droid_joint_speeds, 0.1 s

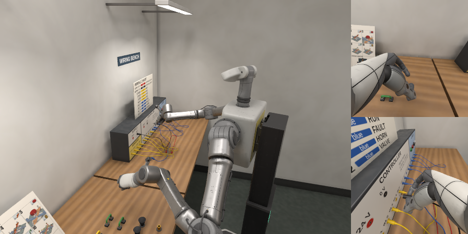R joints 50 42 -52 77 24 -74 136, 834 -335 169, 52 28 -80, 23 -96 -18, 0, tips 18 39 121, 20 61 123, 7 48 68, -11 47 60. L joints -18 52 -1 136 26 -57 84, 483 397 183, 34 -49 -80, -82 -57 0, 12, tips 17 -31 122, 18 -71 123, 7 -46 80, -11 -43 71. Torso joints 805. Base. Camera -181 1084 932, 47 -80 -37, -86 -51 2

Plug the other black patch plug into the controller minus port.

[0.19, -0.17, -0.10, -0.45, 0.07, 0.19, -0.08, 1.00, 0.000, 0.000, 0.000, 0.000, 0.000, 0.000, 0.000, 0.000, 0.000, 0.000, 0.000, 0.000, 0.00, 0.01, 0.01, 0.01, 0.01, 0.00, 0.00, 0.89, 0.000, 0.000, 0.000, 0.000, 0.000, 0.000, 0.000, 0.000, 0.000, 0.000, 0.000, 0.000, -0.005, 0.000, 0.000, 0.00]
